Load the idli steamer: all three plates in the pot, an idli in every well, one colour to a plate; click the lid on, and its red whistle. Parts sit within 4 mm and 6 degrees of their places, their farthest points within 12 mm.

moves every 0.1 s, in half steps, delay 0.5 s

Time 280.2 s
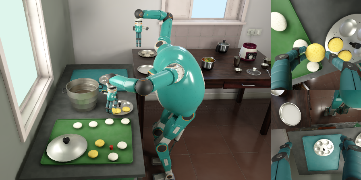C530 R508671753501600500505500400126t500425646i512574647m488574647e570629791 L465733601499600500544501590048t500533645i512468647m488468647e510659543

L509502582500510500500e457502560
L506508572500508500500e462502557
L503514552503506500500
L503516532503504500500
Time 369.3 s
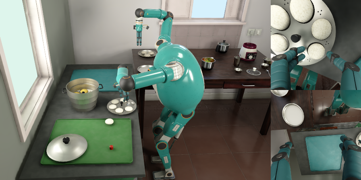C530 R509672760501600500505500400126t500425646i512574647m488574647e571629798 L479739645498600498449501586058t500538645i512463646m488463646e491671572

L470496403487480508500
L470498403487478508500
L469500405487478508500
L471504409487480508500
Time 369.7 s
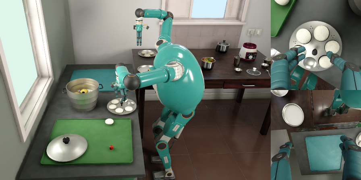C530 R509672760501600500505500400126t500425646i512574647m488574647e571629798 L473732625494599490436504577057t500538645i512464646m488464646e499664561

L471506411487480508500e529490477
L475514419490482507500
L478524426491484506500
L483532445492488504500
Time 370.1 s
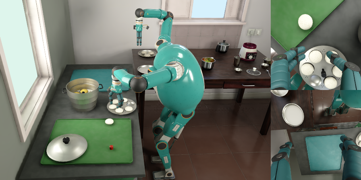C530 R509672760501600500505500400126t500425646i512574647m488574647e571629798 L466732604491598480424507565057t500538645i512464646m488464646e508662552

L490530470495494504500
L496522489
L500510497
hold
